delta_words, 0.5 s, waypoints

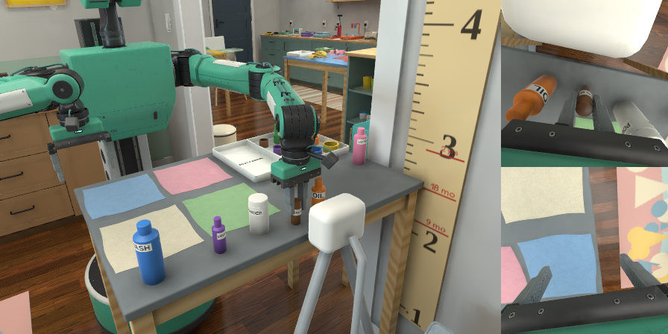R -428 358 824, 0 100 0, -83 0 -55, 110. L 86 441 740, 0 100 -1, -83 0 -55, 24. Base. Camera 489, -2 41 91, 100 5 0

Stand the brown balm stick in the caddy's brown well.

R right 0 tipaway 0 L up 23 away 1 tipaway 0 close 11
